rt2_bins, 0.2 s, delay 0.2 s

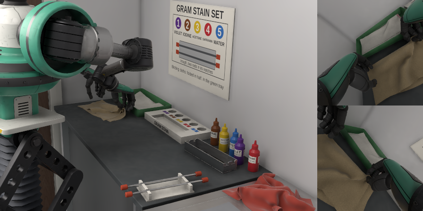R 521 121 878, 14 -2 -99, 99 10 14, 0, tips 18 49 120, 24 60 125, 4 53 124, -12 52 122, -27 54 109. L 520 299 900, -2 -1 -100, -99 17 2, 32, tips 15 -23 124, 21 -71 126, 4 -71 125, -13 -71 122, -28 -73 109. Base. Camera -574 -1107 1422, 70 65 -31, 69 -73 1

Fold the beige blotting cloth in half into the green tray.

0 128 128 128 128 128 128 255 128 128 128 128 128 128 128 128 128 128 128 128 128 128 128 131 128 128 128 128 127 143 128 128 128 128 128 128 128 128 128 128 128 128 128 128 128 128 128 128
